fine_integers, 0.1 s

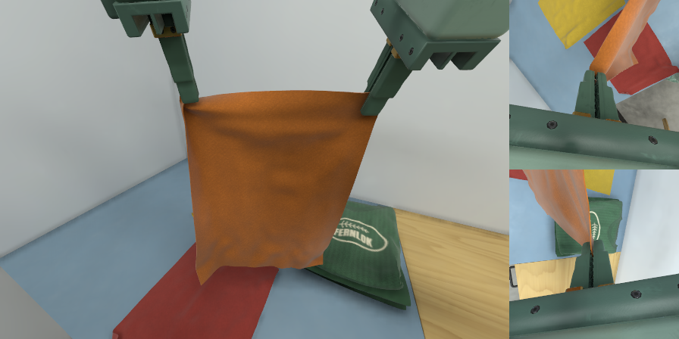R 442 -124 1280, 50 -2 -87, 87 -1 50, 2. L 443 105 1292, 38 0 -92, -90 -24 -37, 2. Base. Head 3 29. Camera 191 8 1318, 88 4 -48, 5 -100 0
44203,-12437,127988,19321,19110,5012,192,44326,10472,129174,-22584,17680,-4477,232,0,0,0,517,5005

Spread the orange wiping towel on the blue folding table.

44234,-12836,127947,19328,19125,5036,0,44360,10109,129201,-22567,17655,-4422,0,355,632,133,512,5012
